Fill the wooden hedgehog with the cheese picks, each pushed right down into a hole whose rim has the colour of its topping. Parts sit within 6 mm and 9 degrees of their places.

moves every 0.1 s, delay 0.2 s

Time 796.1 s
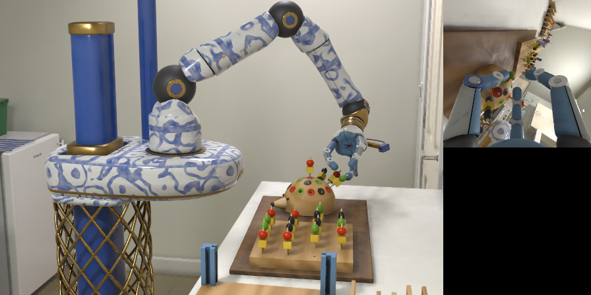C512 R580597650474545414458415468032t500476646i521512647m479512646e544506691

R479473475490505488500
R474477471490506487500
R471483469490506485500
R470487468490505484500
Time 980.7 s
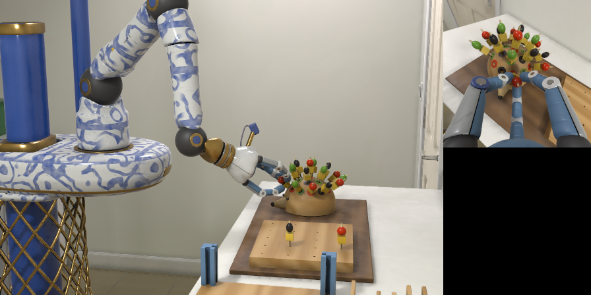C512 R539604637586545525515524404014t500484646i513506646m486508646e472497645

R503503502i497498499m504496498
R500500500t500504498
hold
Ri496498498
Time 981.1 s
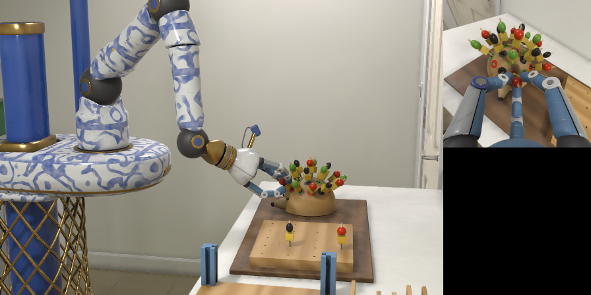C512 R540605638586545525515524404014t500485646i513507646m486508646e473498645

Rt500505498
hold
hold
Rt500504499i498498499m503497498
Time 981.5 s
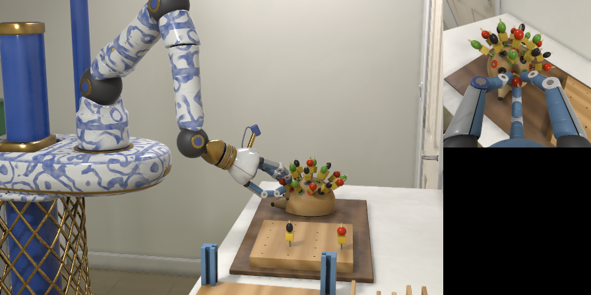C512 R540604637586545525515524404014t500485646i513507646m486508646e473498645

hold
hold
Rt500504498
hold
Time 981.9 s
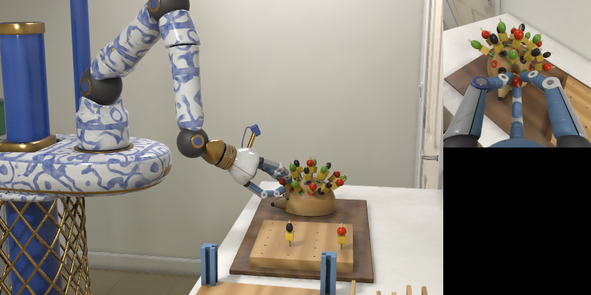C512 R540604637586545525515524404015t500485646i513507647m486508646e473498645

hold
hold
hold
hold
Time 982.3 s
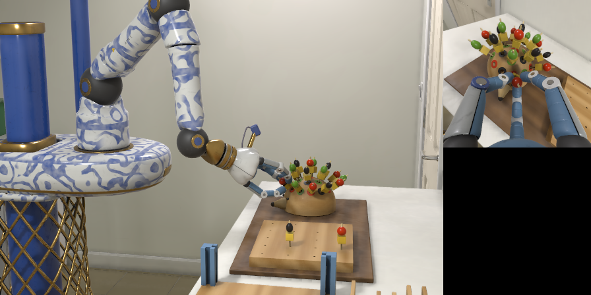C512 R540604637586545525515524404015t500485646i513507647m486508646e473498645

hold
Rt500502499i499499499m502498499
Rt500499500i501500500m499500500
hold
